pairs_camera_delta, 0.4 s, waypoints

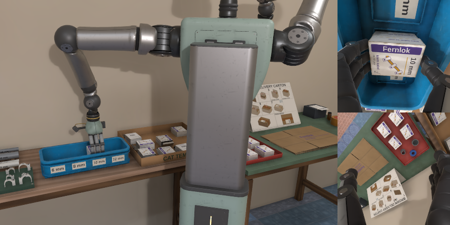R 462 -276 1561, -2 95 30, -98 -8 20, 126, tips 0 -75 145, 23 74 147, 0 74 147, -23 74 147. L -351 173 1483, -1 95 30, -42 -27 86, 82, tips 0 54 145, 23 -46 146, 0 -46 147, -23 -46 146. Base. Camera 1488, 2 -95 -30

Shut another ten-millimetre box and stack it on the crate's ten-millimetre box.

R: position x=+0 y=+0 z=-1 rotation rx=+0.1 ry=+0.0 rz=+0.0 middle middle_x=+0 middle_y=+0 middle_z=+0 ring ring_x=+0 ring_y=+0 ring_z=+0 | L: position x=+0 y=+0 z=-1 rotation rx=+0.1 ry=+0.0 rz=+0.0 grip=+7 thumb thumb_x=+0 thumb_y=+4 thumb_z=+0 index index_x=+0 index_y=-4 index_z=+0 middle middle_x=+0 middle_y=-4 middle_z=+0 ring ring_x=+0 ring_y=-4 ring_z=+0 | base forward=+0 left=+0 turn_left=+0.0
